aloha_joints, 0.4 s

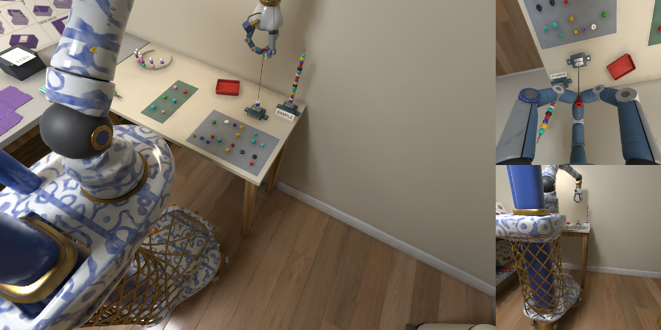R joints -8 43 -40 72 27 74 -79, 592 -140 1043, 0 0 -100, 67 74 0, 8, tips 0 -12 132, 11 6 132, -11 6 132. Torso joints 562. Base. Camera -61 -405 1479, 50 21 -84, 47 -88 6
[-0.145, 0.747, -0.702, 1.258, 0.469, 1.299, -1.383, 0.06, 0.000, -0.012, 0.132, 0.011, 0.006, 0.132, -0.011, 0.006, 0.132, 0.562, 0.000, 0.000, 0.000]

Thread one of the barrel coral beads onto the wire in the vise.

[-0.145, 0.747, -0.702, 1.257, 0.469, 1.300, -1.382, 0.07, 0.000, -0.013, 0.132, 0.012, 0.006, 0.132, -0.012, 0.006, 0.132, 0.562, 0.000, 0.000, 0.000]
